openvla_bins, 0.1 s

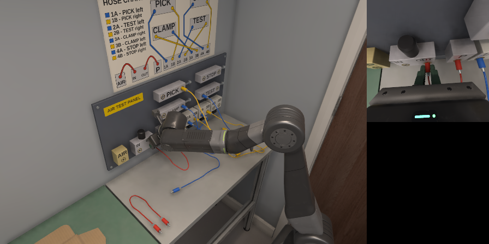R -125 96 1055, -43 40 81, 72 -40 57, 13. Base. Camera 804, 0 -82 -57

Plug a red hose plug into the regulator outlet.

128 128 128 128 128 128 66 128 128 128
